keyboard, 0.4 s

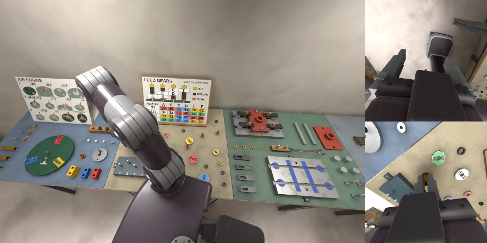R -327 735 406, 0 100 0, 45 0 89, 12. L -481 590 -217, 0 100 0, 30 0 95, 94. Base. Head -72 54. Camera 827, 0 81 58, 100 0 0

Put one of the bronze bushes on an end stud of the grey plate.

R> a5 r19 s91 x12
